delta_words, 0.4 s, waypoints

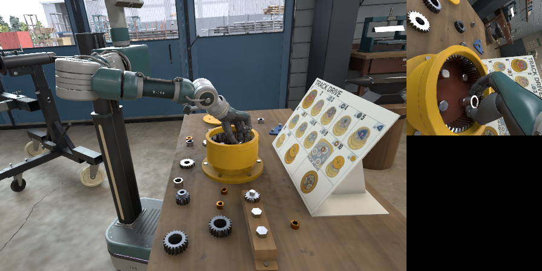R 102 352 720, 31 92 -23, 60 0 80, 22, tips 15 28 124, 24 64 125, 6 67 126, -10 43 56, -22 42 51. Base. Camera 453, -2 40 92, 100 6 0

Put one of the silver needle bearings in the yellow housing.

R left 2 down 13 away 1 tipaway 0 close 16t501514496i499494498m500491497r500500500l501499501
